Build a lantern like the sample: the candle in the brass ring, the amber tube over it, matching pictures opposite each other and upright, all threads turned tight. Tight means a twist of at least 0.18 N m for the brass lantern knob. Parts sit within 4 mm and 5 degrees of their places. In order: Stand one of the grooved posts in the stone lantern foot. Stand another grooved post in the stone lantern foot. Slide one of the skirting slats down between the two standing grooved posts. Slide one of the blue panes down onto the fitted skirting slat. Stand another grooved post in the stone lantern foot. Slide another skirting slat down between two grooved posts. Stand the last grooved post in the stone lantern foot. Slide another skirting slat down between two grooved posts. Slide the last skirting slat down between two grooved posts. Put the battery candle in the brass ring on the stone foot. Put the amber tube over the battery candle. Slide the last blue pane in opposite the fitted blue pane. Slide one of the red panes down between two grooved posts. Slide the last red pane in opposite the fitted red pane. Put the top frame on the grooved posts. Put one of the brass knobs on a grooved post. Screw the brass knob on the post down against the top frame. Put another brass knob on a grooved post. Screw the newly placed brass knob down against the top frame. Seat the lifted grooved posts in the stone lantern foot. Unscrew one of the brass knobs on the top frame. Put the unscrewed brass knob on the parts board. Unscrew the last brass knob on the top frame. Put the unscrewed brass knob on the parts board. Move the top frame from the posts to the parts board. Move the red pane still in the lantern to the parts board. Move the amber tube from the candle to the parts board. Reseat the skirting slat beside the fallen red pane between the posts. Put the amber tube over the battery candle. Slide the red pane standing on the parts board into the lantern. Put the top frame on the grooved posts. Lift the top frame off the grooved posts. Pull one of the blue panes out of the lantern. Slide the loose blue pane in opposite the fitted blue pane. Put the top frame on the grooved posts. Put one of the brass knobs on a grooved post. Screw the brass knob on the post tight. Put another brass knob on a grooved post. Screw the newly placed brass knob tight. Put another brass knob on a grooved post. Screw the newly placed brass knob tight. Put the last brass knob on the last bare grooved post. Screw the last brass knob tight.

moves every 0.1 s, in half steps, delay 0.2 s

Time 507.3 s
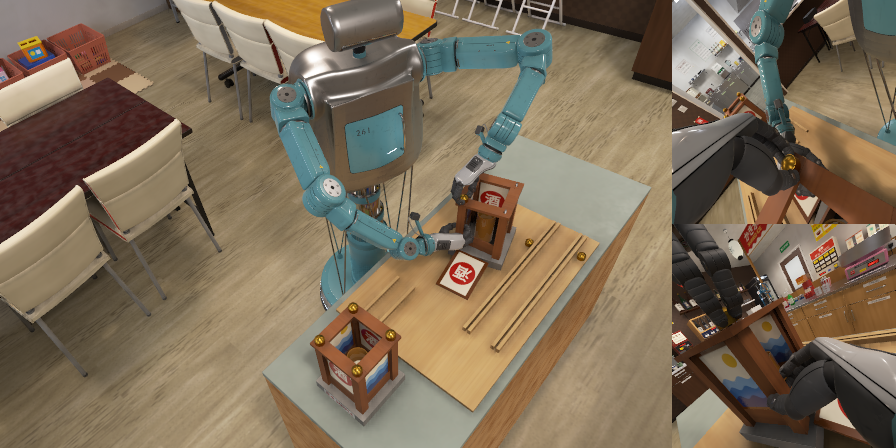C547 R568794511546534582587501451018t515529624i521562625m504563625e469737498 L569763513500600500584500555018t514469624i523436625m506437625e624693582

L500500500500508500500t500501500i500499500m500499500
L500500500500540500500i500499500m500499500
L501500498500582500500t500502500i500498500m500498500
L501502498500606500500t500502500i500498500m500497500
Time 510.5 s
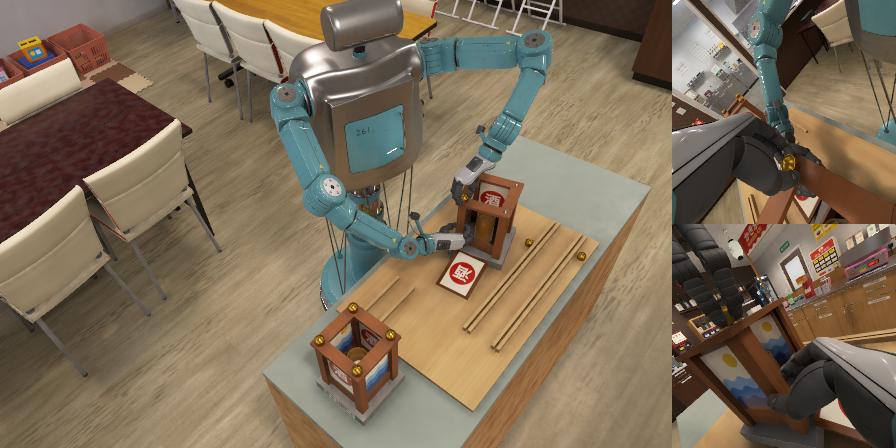C547 R568794511546534582587501451018t515530624i520562625m504564625e469737498 L569763513500600500585500552020t515471624i524436625m505436625e625694582

L500500500500610500500t500503500i500498500m500497500
L498500499500612500500t500505500i500495500m500496500
L498500499500612500500i500496500m501496500e439512416
L498500499500612500500t501503500
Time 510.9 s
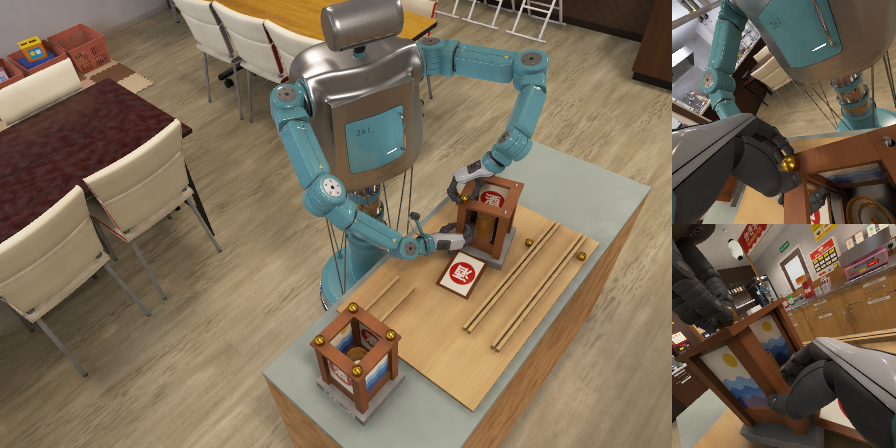C547 R568794511546534582587501451018t515530624i520562625m504564625e469737498 L569763513500600500599500483025t514473624i524433625m505433625e620702572

L499500497499612497500e428490427
L498500499499612497500t500499500i500502500m500501500
L500500500499612497500t500499500e436486449
L500500500499612497500t500495500i500505500m500504500
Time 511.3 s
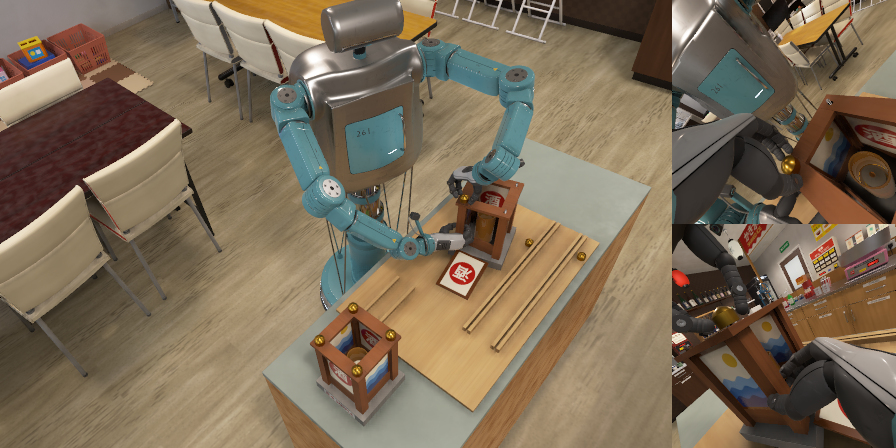C547 R568794511546534582587501451018t515530624i520562625m504564625e469737497 L569763513499600500555500416032t515476624i524429625m506430625e607704555

L501500498499612497500i500505500m500504500e460484476
L498500499501586498500t500496500i500505500m500504500
L500500500501540498500t500499500i500501500m500501500
L500500500498484499500t500494499i499503499m500502499
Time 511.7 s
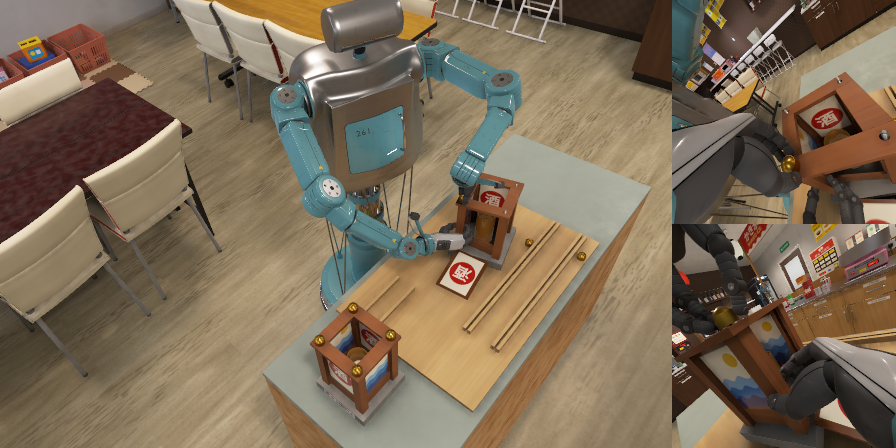C547 R568794511546534582587501451018t515530624i520562625m504564625e469737497 L569763513500600500478500403023t515472624i524435626m506434625e596701547

L503500499498430499500t501488497i499506498m500505498e517504511
L503500499500398500500t501484495i499508497m500507497
L502500501500388500500i499507498
L499500502500388500500t502486496i499507499m500508498e557508542
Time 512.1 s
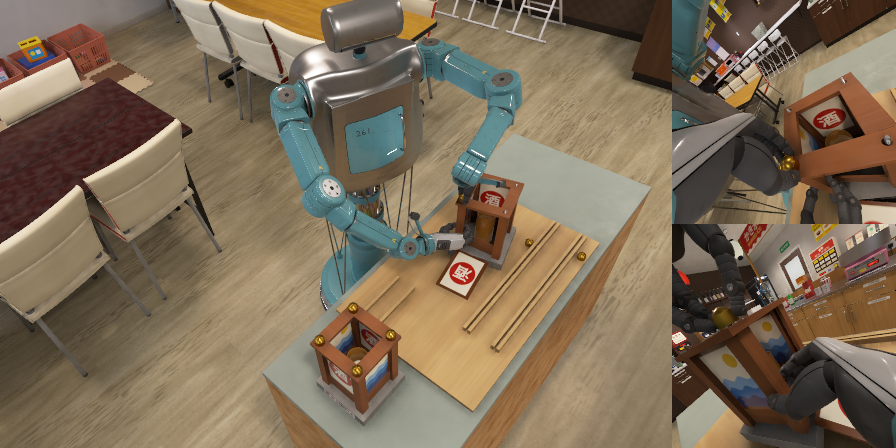C547 R568794511546534582587501451018t515530624i520562625m504564625e469737497 L569763512500600499501499400018t515469624i523437625m506435624e596701547

L502498501500390500500i499507498
L502498501499390502500e568496563
L502500501499388502500t502487496i499506498
L501500503500388500500t502488497i499504499m499506498e565488581
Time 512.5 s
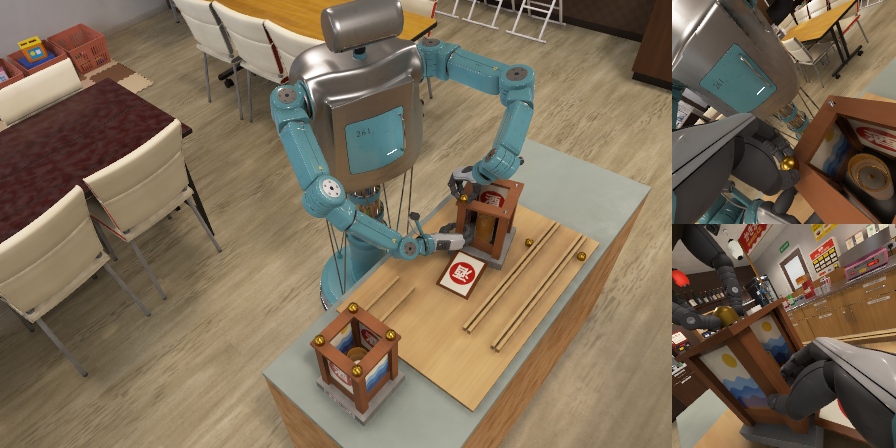C547 R568794511546534582587501451018t515530624i520562625m504564625e469737497 L569763513501600500573499432017t515469624i524438625m507436625e607703555

L499500502500388500500t502490497
L499500502500392500500i499504499e546474580
L501500503499398502500t501491498m500505498
L499500502497414501500t501492498i499504499e518460552
